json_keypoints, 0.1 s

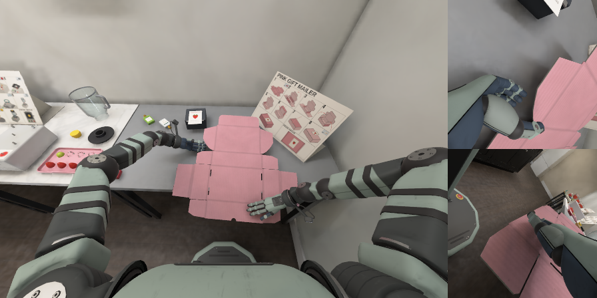R 318 -191 763, 4 10 -99, -15 99 9, 25, tips 46 87 63, 22 120 81, 4 129 86, -15 122 82. L 617 106 865, -8 -100 0, -39 4 92, 48, tips 13 -9 105, 17 -70 105, 3 -70 106, -11 -71 103. Base. Head 0 52. Camera 130 0 1452, 61 0 -79, 0 -100 0
{"right": {"points": [313.4, -202.6, 882.5, 321.3, -212.8, 761.1, 314.8, -168.6, 765.3], "thumb": [46.3, 87.0, 62.7], "index": [22.3, 120.3, 81.5], "middle": [3.5, 128.8, 85.5], "ring": [-14.9, 122.1, 81.7]}, "left": {"points": [626.6, 225.8, 865.0, 603.3, 107.4, 896.6, 629.8, 105.0, 834.0], "thumb": [12.8, -9.2, 104.6], "index": [17.4, -69.7, 105.4], "middle": [3.0, -70.0, 105.7], "ring": [-10.9, -70.6, 102.6]}, "base": [0.0, 0.0, 0.000], "head": [0.000, 0.908]}

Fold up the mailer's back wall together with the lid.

{"right": {"points": [313.6, -202.5, 882.2, 321.5, -213.5, 760.8, 315.0, -168.8, 764.8], "thumb": [47.1, 87.0, 63.1], "index": [23.1, 120.5, 81.3], "middle": [3.6, 128.9, 85.2], "ring": [-14.7, 121.6, 81.2]}, "left": {"points": [624.0, 195.6, 865.2, 600.6, 77.2, 896.9, 627.2, 74.9, 834.0], "thumb": [12.9, -9.0, 104.5], "index": [17.4, -69.9, 105.4], "middle": [3.1, -70.1, 105.7], "ring": [-10.8, -70.8, 102.6]}}
